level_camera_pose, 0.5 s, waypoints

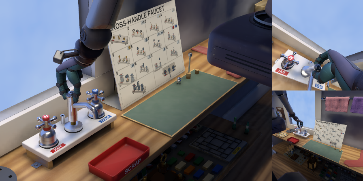R -183 570 1046, 3 100 -2, -73 4 69, 21, tips 15 25 124, 24 61 125, 6 62 125, -10 43 56, -22 42 51. Base. Camera 734, 1 47 88, 100 -1 0
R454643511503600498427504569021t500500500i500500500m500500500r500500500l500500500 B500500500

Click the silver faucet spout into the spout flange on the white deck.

R454645511504600498427504569007t503523493i498488495m500490495r500499500l501500500
